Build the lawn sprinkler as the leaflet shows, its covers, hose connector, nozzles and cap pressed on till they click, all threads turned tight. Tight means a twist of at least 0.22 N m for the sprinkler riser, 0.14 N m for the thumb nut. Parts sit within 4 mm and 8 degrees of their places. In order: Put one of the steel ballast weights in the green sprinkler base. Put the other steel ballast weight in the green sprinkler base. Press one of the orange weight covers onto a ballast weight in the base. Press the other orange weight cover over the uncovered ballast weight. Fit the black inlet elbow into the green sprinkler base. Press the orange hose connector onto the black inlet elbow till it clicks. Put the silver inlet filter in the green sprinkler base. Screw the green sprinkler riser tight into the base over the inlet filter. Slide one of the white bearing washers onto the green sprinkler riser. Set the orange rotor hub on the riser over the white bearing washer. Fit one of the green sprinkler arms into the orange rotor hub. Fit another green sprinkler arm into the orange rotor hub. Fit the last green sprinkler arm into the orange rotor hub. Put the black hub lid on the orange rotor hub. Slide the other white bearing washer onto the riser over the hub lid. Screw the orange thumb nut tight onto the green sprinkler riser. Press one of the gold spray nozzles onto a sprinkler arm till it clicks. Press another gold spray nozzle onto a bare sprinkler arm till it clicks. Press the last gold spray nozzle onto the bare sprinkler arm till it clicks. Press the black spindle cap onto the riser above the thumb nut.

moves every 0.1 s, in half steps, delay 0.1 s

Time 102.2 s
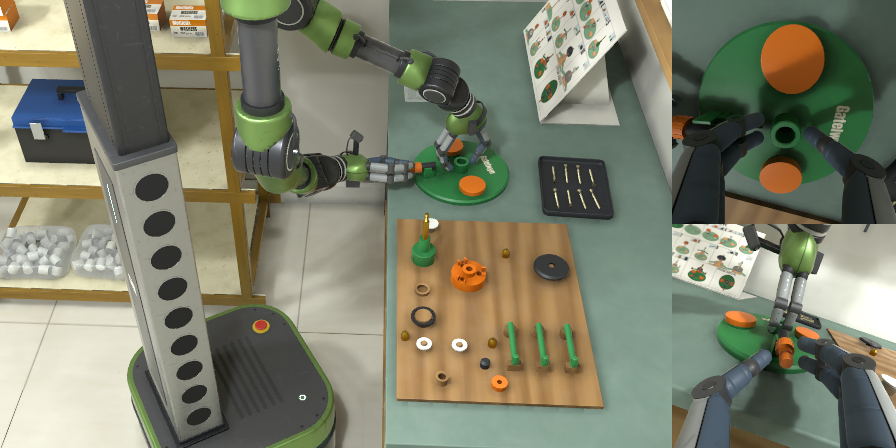C544 R534808617599507508510462408028t500477646i512523647m488523647e466733541 L567808623499600500597501523044t500531646i512470646m488471647e475712634

R449480488 L498428501
R455480490 L496426499
R469486494 L496448499
hold
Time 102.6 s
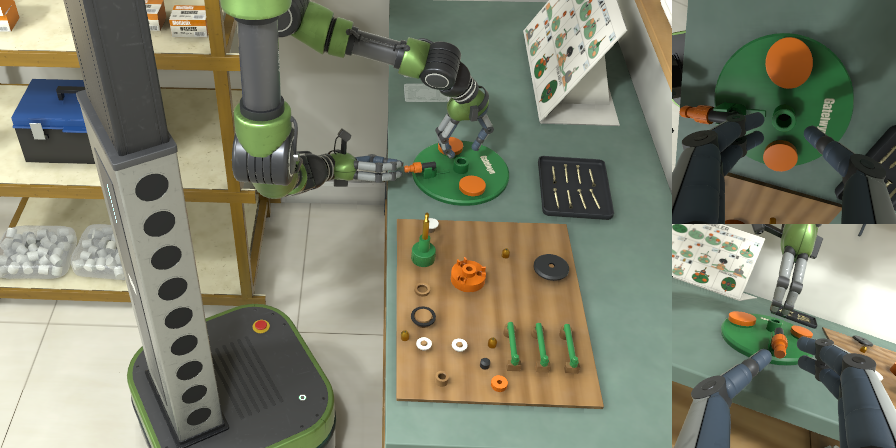C544 R527805615599507508510462408028t500477646i512523647m488522647e465732536 L567798623500600501597500523044t500531646i512470646m488471647e469716635

hold
hold
L498498501
hold
